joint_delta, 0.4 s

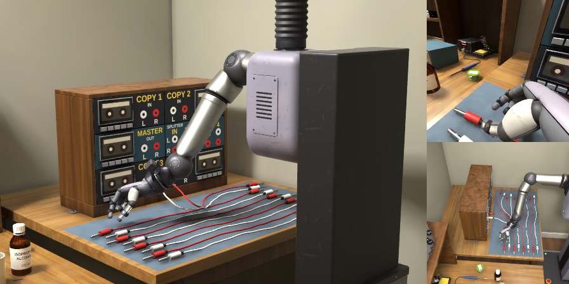R joints 97 5 31 89 -30 27 29, 509 118 841, -8 68 -73, 99 11 0, 11, tips 12 23 104, 13 56 106, 6 37 62, -8 34 55. Torso joints 820. Base. Camera -802 1023 1334, 71 -68 -19, -69 -72 0

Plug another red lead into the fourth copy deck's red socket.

R451472499447500506497501t500499500i500501500m500500500r500500500 B500500500
